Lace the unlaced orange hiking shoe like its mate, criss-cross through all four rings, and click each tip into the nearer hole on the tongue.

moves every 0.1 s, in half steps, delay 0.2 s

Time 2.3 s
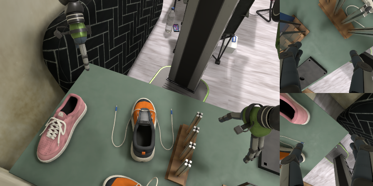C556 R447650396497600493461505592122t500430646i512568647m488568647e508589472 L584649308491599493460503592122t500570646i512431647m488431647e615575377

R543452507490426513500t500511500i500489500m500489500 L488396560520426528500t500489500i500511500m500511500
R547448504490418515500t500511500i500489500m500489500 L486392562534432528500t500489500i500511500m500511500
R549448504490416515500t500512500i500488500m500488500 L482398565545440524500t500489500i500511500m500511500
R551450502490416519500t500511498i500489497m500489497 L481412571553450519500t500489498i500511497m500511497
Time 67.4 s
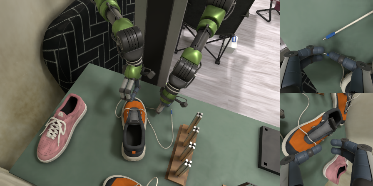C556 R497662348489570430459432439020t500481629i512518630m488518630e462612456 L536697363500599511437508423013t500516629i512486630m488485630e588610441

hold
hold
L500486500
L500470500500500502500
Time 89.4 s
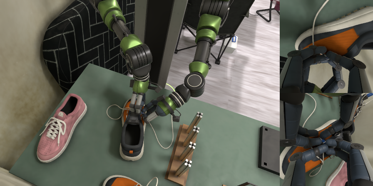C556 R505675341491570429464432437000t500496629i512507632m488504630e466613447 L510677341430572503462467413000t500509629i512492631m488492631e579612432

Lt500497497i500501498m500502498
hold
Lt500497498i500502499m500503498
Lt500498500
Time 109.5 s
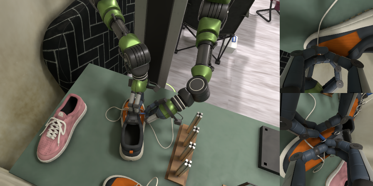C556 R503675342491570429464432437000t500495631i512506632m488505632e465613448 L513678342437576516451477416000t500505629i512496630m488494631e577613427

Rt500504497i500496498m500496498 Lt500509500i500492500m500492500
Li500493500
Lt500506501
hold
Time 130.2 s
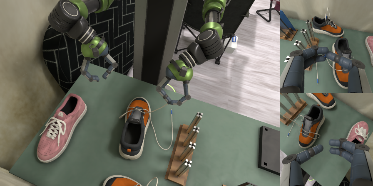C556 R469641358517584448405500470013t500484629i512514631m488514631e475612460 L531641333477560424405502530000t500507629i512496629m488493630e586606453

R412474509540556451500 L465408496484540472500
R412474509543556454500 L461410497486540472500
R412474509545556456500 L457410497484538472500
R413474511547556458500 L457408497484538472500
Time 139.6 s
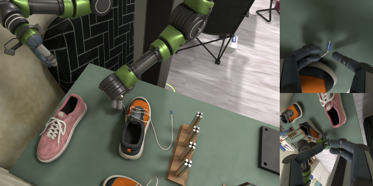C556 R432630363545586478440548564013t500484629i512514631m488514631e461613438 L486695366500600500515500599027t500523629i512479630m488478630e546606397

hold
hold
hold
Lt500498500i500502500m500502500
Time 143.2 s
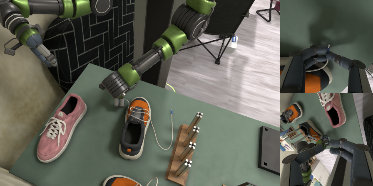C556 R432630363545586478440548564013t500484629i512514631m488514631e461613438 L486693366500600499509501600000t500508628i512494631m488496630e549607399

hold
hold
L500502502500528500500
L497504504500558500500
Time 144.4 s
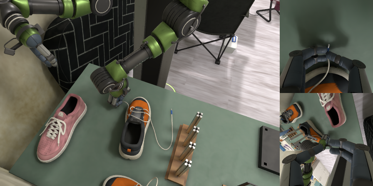C556 R432630363545586478440548564013t500484629i512514631m488514631e461613438 L484696368499600500570501572000t500508628i512494631m488496630e539603397

hold
hold
hold
Lt500501499i500501498m500499499
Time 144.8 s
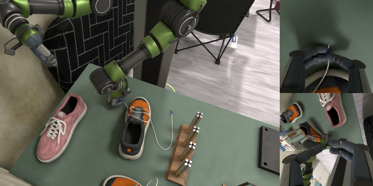C556 R432630363545586478440548564013t500484629i512514631m488514631e461613438 L484698368500600500572500569000t500508628i512494631m488496630e538602396

Lt500506501i500494499m500492500
Lt500511501i500489499m500487500
Lt500511502i500489501m500488501
Li500492501
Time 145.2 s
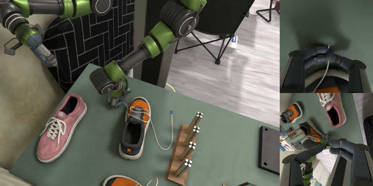C556 R432630363545586478440548564013t500484629i512514631m488514631e461613438 L484698368500600500572500569000t500509628i512493630m488494630e538602396

Lt500505501
hold
Lt500503501
hold
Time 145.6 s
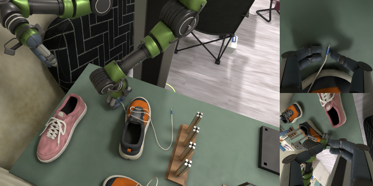C556 R432630363545586478440548564013t500484629i512514631m488514631e461613438 L484698368500600500572500569019t500519629i512482631m488482631e538602396

hold
L502490500
L502482500500496502500t500501501
L504480499500480502500t500499500
L508482499500462500500
L510486497500444500500
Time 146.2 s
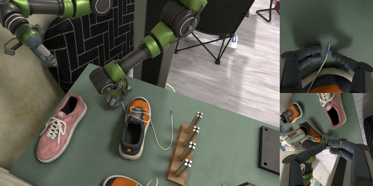C556 R432630363545586478440548564013t500484629i512514631m488514631e461613438 L484696368499600500571501570022t500521630i512482631m488482631e538603396

L509488495500438500500
L510494497500452500500t500499500
hold
hold
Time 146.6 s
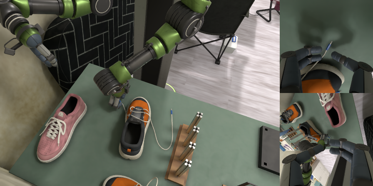C556 R432630363545586478440548564013t500484629i512514631m488514631e461613438 L485694367500600499546501589021t500520630i512482631m488482631e543605397

hold
L500498502
hold
L502504502
L504512503502504500500
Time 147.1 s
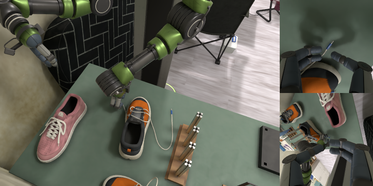C556 R432630363545586478440548564013t500484629i512514631m488514631e461613438 L486694367500600499540500592020t500519630i512482631m488482631e545605397

L507520505
L504522503
L502518504
hold
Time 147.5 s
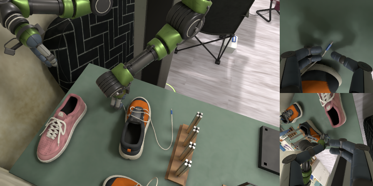C556 R432630363545586478440548564013t500484629i512514631m488514631e461613438 L486696367500600500542500591020t500519630i512482631m488482631e544605397

L502502502
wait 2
Lt500495500i500505500m500505500
hold
Lt500495500i500505500m500505500
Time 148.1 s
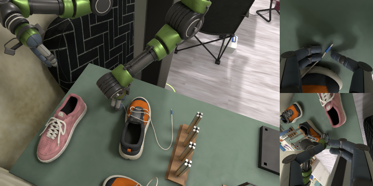C556 R432630363545586478440548564013t500484629i512514631m488514631e461613438 L486698368500600500542499591020t500519629i512482631m488482631e543604396

Lt500495501i500505500m500505500
Lt500495501i500505500m500505500
Li500505500m500505500
Lt500495500i500505500m500505500
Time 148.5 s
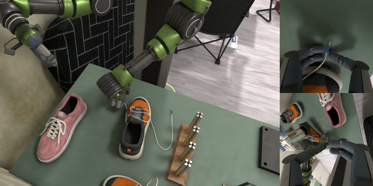C556 R432630363545586478440548564013t500484629i512514631m488514631e461613438 L486698368500600500542499591009t500513629i512487631m488487631e543604396

Lt500495500i500505500m500505500
Lt500495500i500505500m500505500
Lt500501500i500500499m500506499
Lt500501500i500500499m500506499
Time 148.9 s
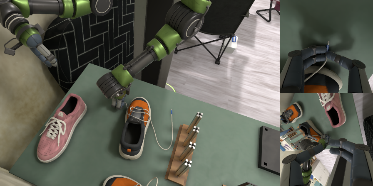C556 R432630363545586478440548564013t500484629i512514631m488514631e461613438 L486698368500600500542500591000t500507629i512493631m488493631e543604396

Lt500498499i500503498m500502498
Lt500495498i500505498m500502498
hold
Lt500495498m500503498
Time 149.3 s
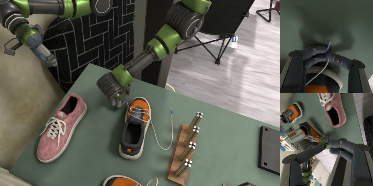C556 R432630363545586478440548564013t500484629i512514631m488514631e461613438 L486698367500600500542500591000t500507629i512493631m488496632e543604396

L502492502
L502482502t500496498
L502476502
L502474502
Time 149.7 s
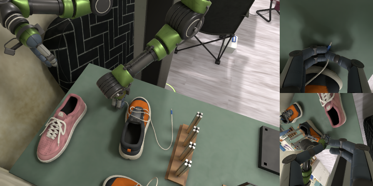C556 R432630363545586478440548564013t500484629i512514631m488514631e461613438 L486698368500600500542500591000t500506629i512493632m488495631e543605396

L502482502
hold
hold
hold
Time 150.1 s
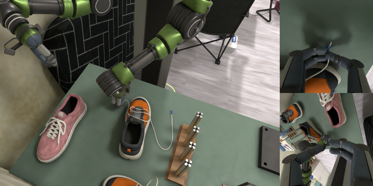C556 R432630363545586478440548564013t500484629i512514631m488514631e461613438 L486694368500600500542500591000t500505629i512493632m488495631e545606397

L505462493489490511500
L511424489481480523500
L516390484474472532500
L520376483472470534500
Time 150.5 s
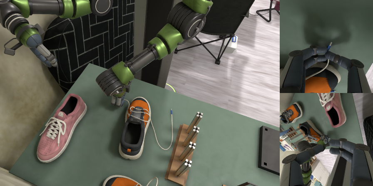C556 R431630363545586478440548564013t500484629i512514631m488514631e461613438 L486692367499600499541501591000t500505629i512493632m488495631e546606398

L522372479474470534500
L521372473478472533500
L521376463482474533500
L524380455484474530500
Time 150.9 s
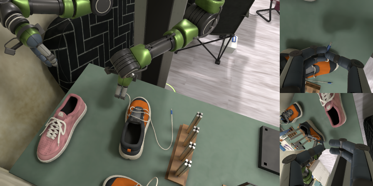C556 R432630363545586478440548564013t500484629i512514631m488514631e461613438 L488673364482597482523522595000t500505629i512493632m488495631e563612409

L531384446486474530500
L535388441486476530500
L538390437488478532500
L538392433488478534500
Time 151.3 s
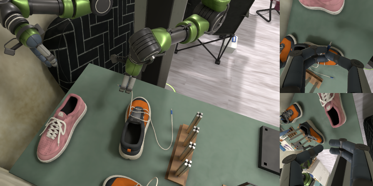C556 R432630363545586478440548564013t500484629i512514631m488514631e461613438 L492652356468590470503533594000t500505629i512493632m488495631e571613414

L538392431488478534500
L538394431488478536500
L538394433489480538500
L538394433489480538500
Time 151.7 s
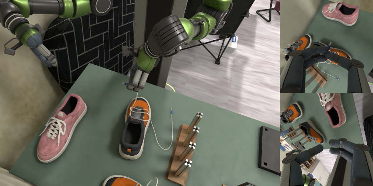C556 R432630363545586478440548564013t500484629i512514631m488514631e461613438 L497633344456580459484538591000t500505629i512493632m488495631e573613415

L536398437489480540500
L533406443489482542500
L526418454489482542500
L521428463491484543500
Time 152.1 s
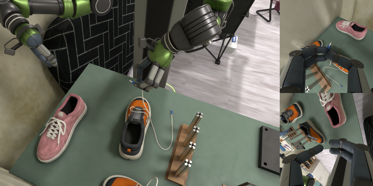C556 R432630363545586478440548564013t500484629i512514631m488514631e461613438 L502617334447568450467538587000t500505629i512493632m488495631e573613414

L518436469491484543500
L517438474491486543500
L514452480494490533500
L509472489497494521500
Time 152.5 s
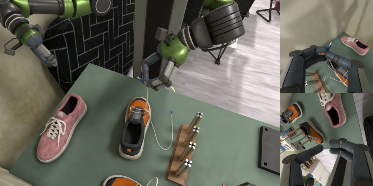C556 R432630363545586478440548564013t500484629i512514631m488514631e461613438 L507602324436549440448530580000t500505629i512493632m488495631e574613414

hold
hold
L501498504498500500500
L502500504
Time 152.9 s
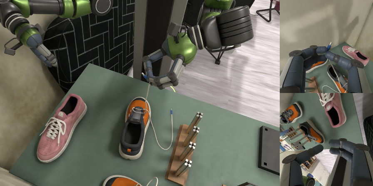C556 R432630363545586478440548564013t500484629i512514631m488514631e461613438 L508596322433537436441524577000t500505629i512493632m488495631e575613416

hold
L502500502
hold
L500498502
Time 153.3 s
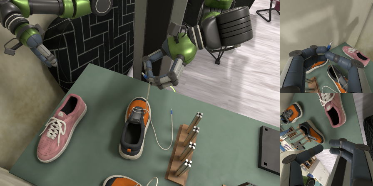C556 R432630363545586478440548564013t500484629i512514631m488514631e461613438 L508596322433537436440524577000t500505629i512493632m488495631e575613417

L500492502
L500484502
L502478502
L502478502
hold
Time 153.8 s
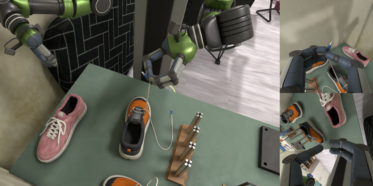C556 R432630363545586478440548564013t500484629i512514631m488514631e461613438 L508594322433537436440524577000t500505629i512493632m488495631e575613416

hold
hold
hold
L524534511498494486500
R508502499t500502499i500498499m500498499 L546570516496488472500
